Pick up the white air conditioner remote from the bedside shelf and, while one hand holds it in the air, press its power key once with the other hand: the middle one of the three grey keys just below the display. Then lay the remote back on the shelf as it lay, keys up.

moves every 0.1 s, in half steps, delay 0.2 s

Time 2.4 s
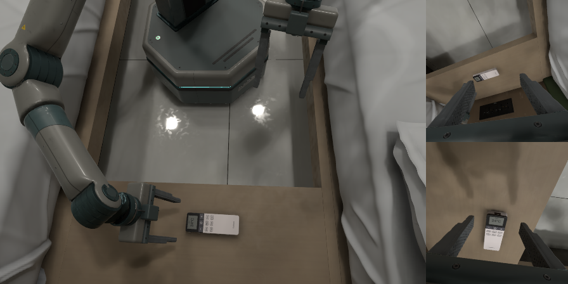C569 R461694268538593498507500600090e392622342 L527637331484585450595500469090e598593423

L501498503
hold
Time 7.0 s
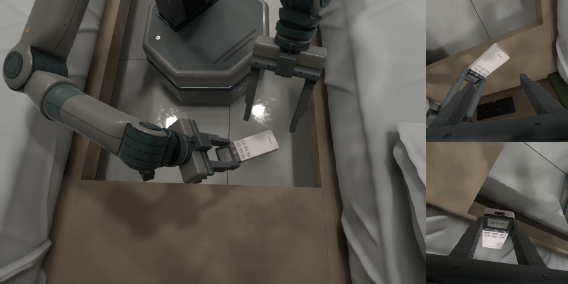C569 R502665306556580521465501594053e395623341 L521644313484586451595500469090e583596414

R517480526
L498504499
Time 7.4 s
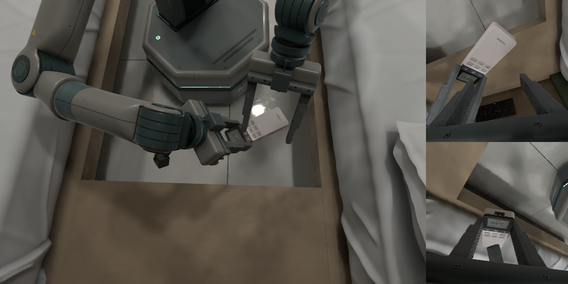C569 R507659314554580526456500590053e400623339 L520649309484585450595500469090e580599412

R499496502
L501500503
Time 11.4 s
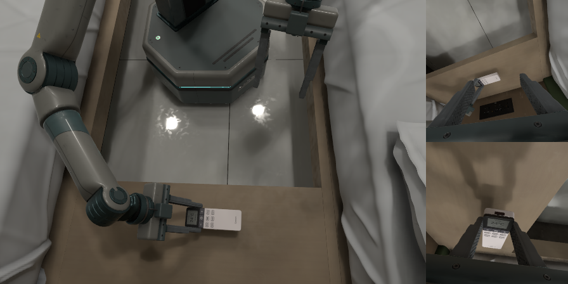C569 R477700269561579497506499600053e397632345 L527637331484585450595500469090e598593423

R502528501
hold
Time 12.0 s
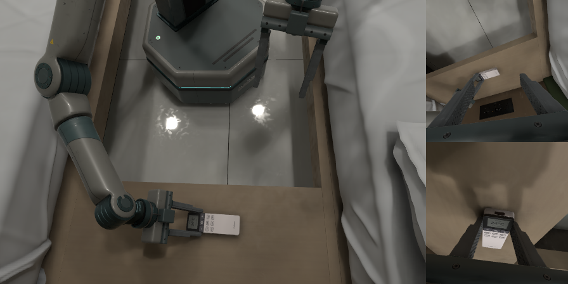C569 R476710267561579496507500600053e401637346 L527637331484585450595500469090e598593423

R499500502500500500537
hold
hold
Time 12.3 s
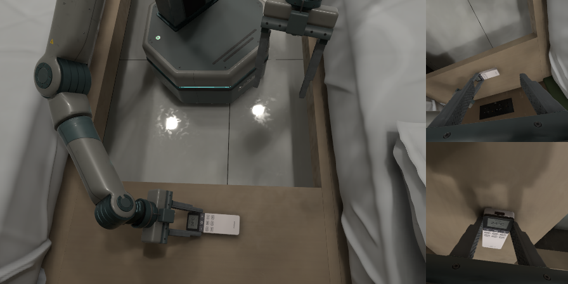C569 R476710267561579496507500600053e401637346 L527637331484585450595500469090e598593423

hold
R499486502
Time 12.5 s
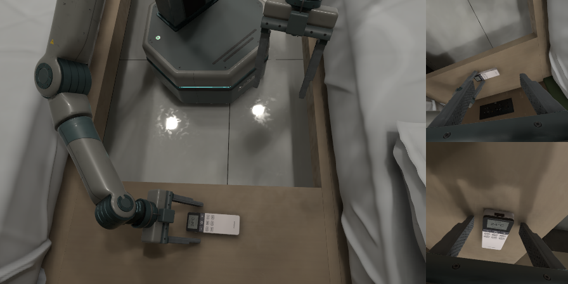C569 R476711267561579496507500600090e401637346 L527637331484585450595500469090e598593423

R494468503
R485440503
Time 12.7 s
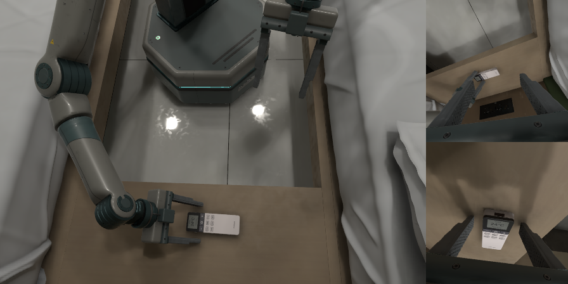C569 R476711267561579496507500600090e401637346 L527637331484585450595500469090e598593423

R477408503
R473394503
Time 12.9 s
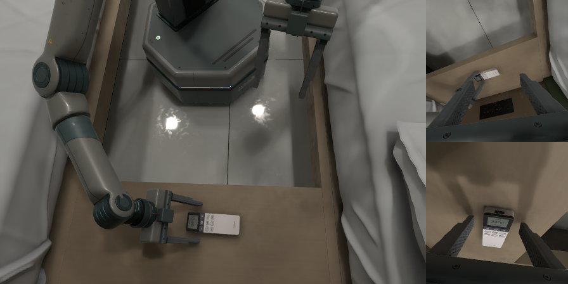C569 R475708267561579496507500600090e400636346 L527637331484585450595500469090e598593423

R475396504
R477412503
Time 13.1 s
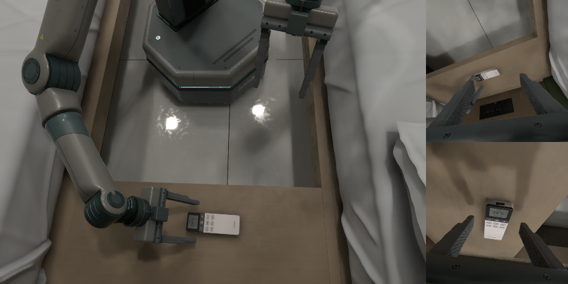C569 R473700267561579496507500600090e396633346 L527637331484585450595500469090e598593423

R483432502
R489454503
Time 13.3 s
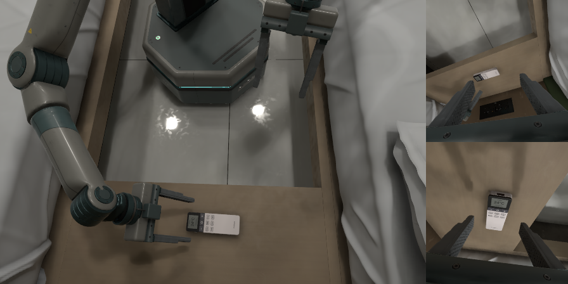C569 R471691268561579496507500600090e392628346 L527637331484585450595500469090e598593423

R495474501e497484494
hold
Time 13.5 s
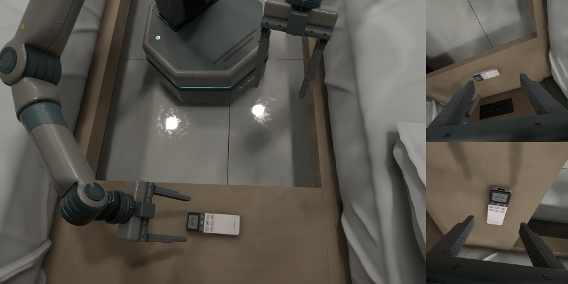C569 R469686268561579496507500600090e389625346 L527637331484585450595500469090e598593423

hold
hold
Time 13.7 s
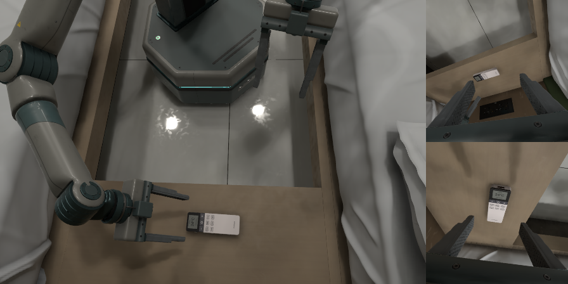C569 R469684268561579496507500600090e388623345 L527637331484585450595500469090e598593423

hold
hold
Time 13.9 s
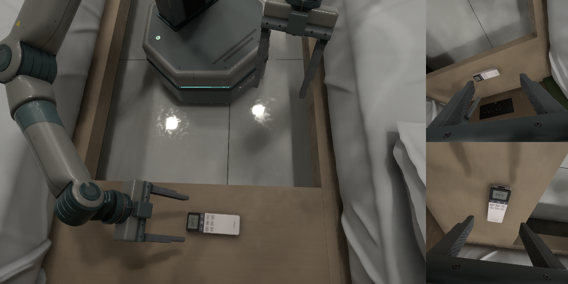C569 R469684268561579496507500600090e388622345 L527637331484585450595500469090e598593423

hold
hold
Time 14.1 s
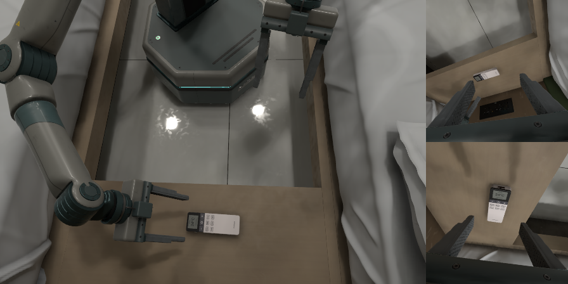C569 R469684268561579496507500600090e388622345 L527637331484585450595500469090e598593423

hold
hold
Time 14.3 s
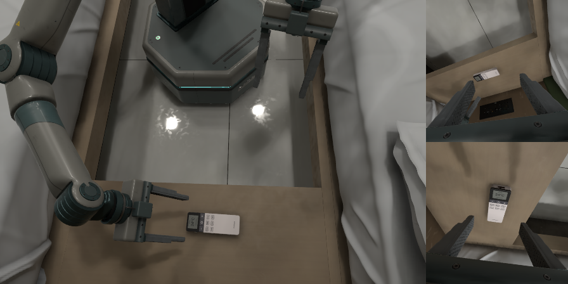C569 R469684268561579496507500600090e388622345 L527637331484585450595500469090e598593423

hold
hold
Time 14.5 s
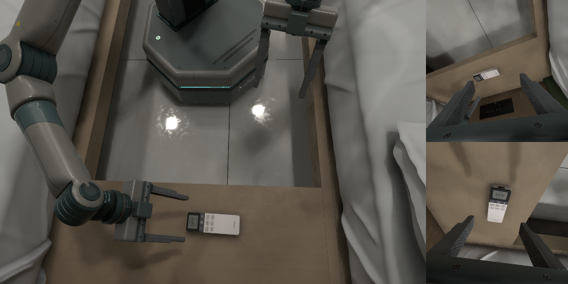C569 R469684268561579496507500600090e388622345 L527637331484585450595500469090e598593423

done
